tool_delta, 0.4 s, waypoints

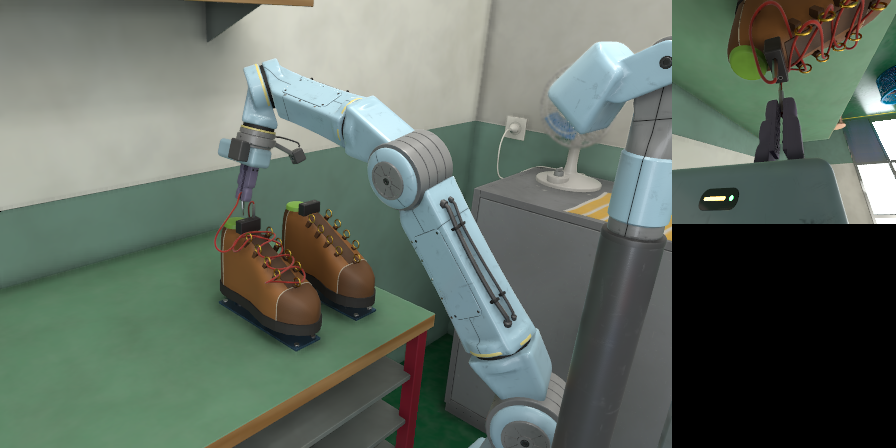R -149 321 977, -18 96 -19, 72 0 -69, 5. Base. Camera 563, 2 36 93, 100 -5 0

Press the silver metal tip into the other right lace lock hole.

R502500506500500500495 B500500500
